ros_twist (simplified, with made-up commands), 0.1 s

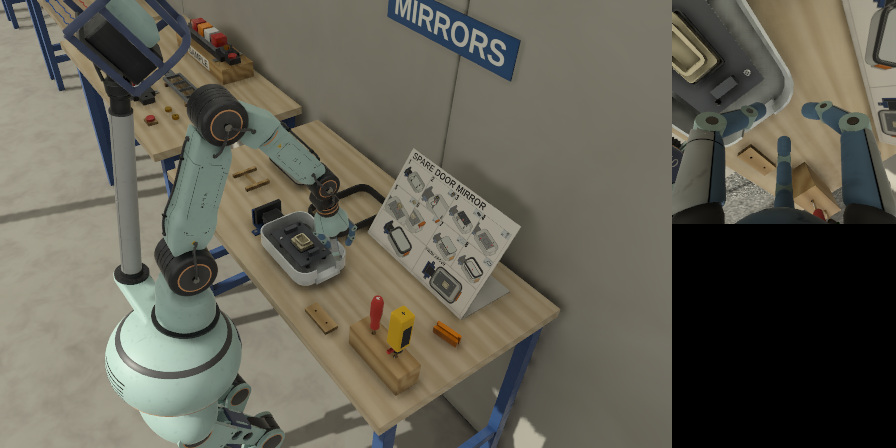R 384 -53 113, 21 -4 -98, 39 -91 12, 47, tips 0 -32 147, 27 16 146, -27 16 147. Base. Camera -384 -990 1241, 48 59 -65, 79 -61 2

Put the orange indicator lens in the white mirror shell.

twist: {linear: {x: 0.070, y: -0.248, z: -0.013}, angular: {x: -0.40, y: -0.17, z: 0.92}}
gripper: {position: 0.047}
thumb: {thumb_x: 0.000, thumb_y: 0.000, thumb_z: 0.000}
index: {index_x: 0.000, index_y: 0.000, index_z: 0.000}
middle: {middle_x: 0.000, middle_y: 0.000, middle_z: 0.000}
cmd_vel: {linear: {x: 0.000, y: 0.000}, angular: {z: 0.00}}
